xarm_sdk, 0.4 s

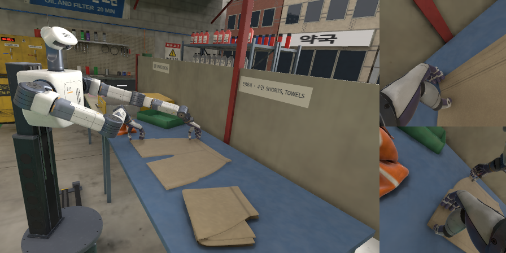R 385 269 25, 0 0 -100, 81 59 0, 54, tips 15 12 124, 21 81 125, 4 81 125, -12 82 122, -27 84 110. L 790 367 25, 0 0 -100, -86 -52 0, 54, tips 15 -13 124, 21 -81 125, 4 -82 125, -12 -82 122, -27 -84 110. Base. Camera 751 -1119 580, 0 95 -30, 100 3 8
right.set_servo_cartesian([385.4, 268.5, 25.3, -179.9, 0.0, 126.2])
right.set_gripper_position(477)
right.move_thumb(14.8, 12.5, 124.2)
right.move_index(21.0, 81.4, 125.4)
right.move_middle(4.0, 81.2, 125.4)
right.move_ring(-12.4, 81.7, 121.8)
right.move_little(-27.4, 83.9, 109.6)
left.set_servo_cartesian([789.6, 367.3, 24.8, 179.8, 0.1, -58.9])
left.set_gripper_position(475)
left.move_thumb(14.7, -12.9, 124.3)
left.move_index(21.0, -81.4, 125.4)
left.move_middle(4.1, -81.6, 125.4)
left.move_ring(-12.4, -82.3, 121.7)
left.move_little(-27.5, -83.8, 109.6)
base.move(0.0, 0.0, 0.0)

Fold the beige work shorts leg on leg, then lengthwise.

right.set_servo_cartesian([385.5, 268.6, 18.5, -179.9, 0.0, 126.2])
right.move_thumb(14.6, 11.9, 124.3)
right.move_index(20.9, 80.9, 125.5)
right.move_middle(4.1, 81.4, 125.4)
right.move_ring(-12.5, 81.4, 121.7)
left.set_servo_cartesian([789.7, 367.2, 18.3, 179.8, 0.1, -58.9])
left.set_gripper_position(478)
left.move_thumb(14.7, -12.6, 124.3)
left.move_index(20.9, -80.9, 125.5)
left.move_middle(4.1, -81.8, 125.4)
base.move(-0.1, 0.1, 0.0)
